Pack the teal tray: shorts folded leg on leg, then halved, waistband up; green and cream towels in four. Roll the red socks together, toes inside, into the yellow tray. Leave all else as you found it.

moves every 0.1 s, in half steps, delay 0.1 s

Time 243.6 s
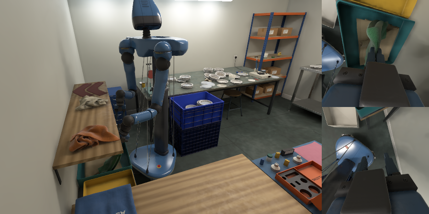C526 R404696593492598481402489486051e423664679 L417702497457589484416455469008e486660572

hold
R500498500
hold
hold
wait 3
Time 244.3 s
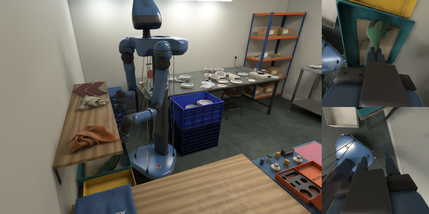C526 R404696593492598481402489486051e423664679 L417702497458589485416455469008e486660572

L504486502499500503500
L507472503499498506500
L510458505495498508500
L514446507495500510500
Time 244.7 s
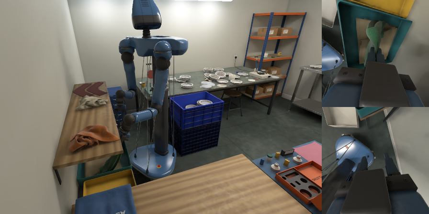C526 R404696593492598481402489486051e423664679 L418698497455588483418452469008e487660573

L517442508498500511500
L516442506498500511500
L516444506495500510500
L517444508495500510500
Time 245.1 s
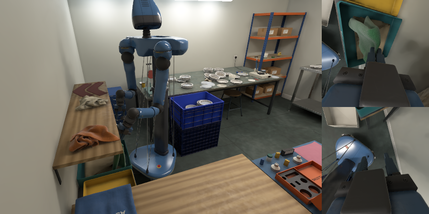C526 R404696593492598481402489486051e423664679 L421685499448583481422445471008e490661576

L517444508497500509500
L517444508498500508500
L517444508498500508500
L517444508497500509500
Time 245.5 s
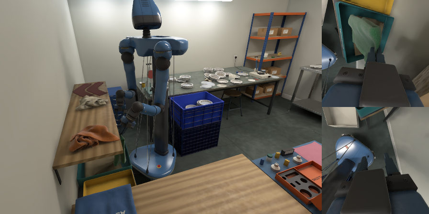C526 R404696593492598481402489486051e423664679 L425673501443579478426439472008e492662577

L519444507497500507500
L517446508497500507500
L513456506497500507500
L510470505499500506500
